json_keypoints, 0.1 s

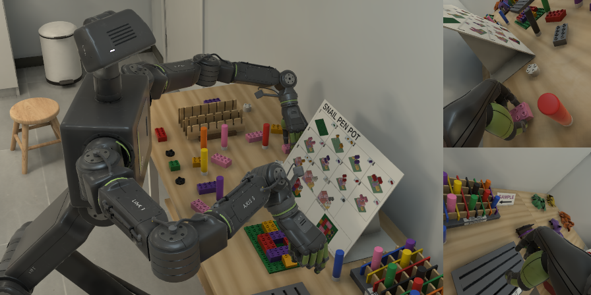R 504 -284 184, 1 0 -100, 82 -57 0, 26, tips 15 18 124, 15 75 125, 6 44 74, -10 40 66, -21 39 60. L 517 458 23, 0 -1 -100, -35 94 -1, 15, tips 15 -25 124, 15 -66 125, 7 -44 64, -10 -41 57, -21 -41 51. Base. Camera 339 -1304 1143, -3 84 -54, 100 4 2
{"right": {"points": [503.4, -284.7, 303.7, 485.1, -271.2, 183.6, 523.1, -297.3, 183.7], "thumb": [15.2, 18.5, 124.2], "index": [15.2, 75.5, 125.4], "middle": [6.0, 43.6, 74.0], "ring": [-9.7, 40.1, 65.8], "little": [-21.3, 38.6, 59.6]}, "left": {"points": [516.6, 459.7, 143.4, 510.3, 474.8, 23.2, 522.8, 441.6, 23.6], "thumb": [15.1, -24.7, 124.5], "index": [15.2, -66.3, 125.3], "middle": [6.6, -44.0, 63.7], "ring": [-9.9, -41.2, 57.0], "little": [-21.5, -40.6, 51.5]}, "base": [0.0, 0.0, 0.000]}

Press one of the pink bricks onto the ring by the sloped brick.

{"right": {"points": [503.5, -284.6, 303.7, 485.2, -271.0, 183.6, 523.2, -297.0, 183.7], "thumb": [15.0, 17.7, 124.8], "index": [15.2, 75.3, 125.4], "middle": [5.8, 43.1, 73.4], "ring": [-9.8, 40.0, 65.8], "little": [-21.2, 38.7, 59.0]}, "left": {"points": [516.8, 456.6, 157.3, 513.2, 464.5, 37.2, 520.3, 445.7, 37.5], "thumb": [16.0, -36.9, 121.3], "index": [16.8, -54.4, 122.2], "middle": [6.6, -44.8, 63.0], "ring": [-10.5, -41.7, 56.8], "little": [-21.1, -40.7, 51.2]}}
